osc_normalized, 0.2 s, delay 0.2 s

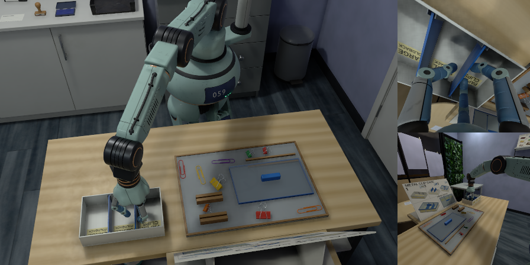R 438 -542 40, 0 -1 -100, 42 91 -1, 29, tips 0 -23 147, 19 12 146, -20 11 146. Base. Camera 1047 -711 982, -59 37 -72, 54 84 -1

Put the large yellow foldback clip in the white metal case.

[0.012, 0.156, 0.149, 0.001, 0.001, -0.089, 0.59, 0.000, 0.000, 0.000, 0.000, 0.000, 0.000, 0.000, 0.000, 0.000, 0.000, 0.000, 0.000]
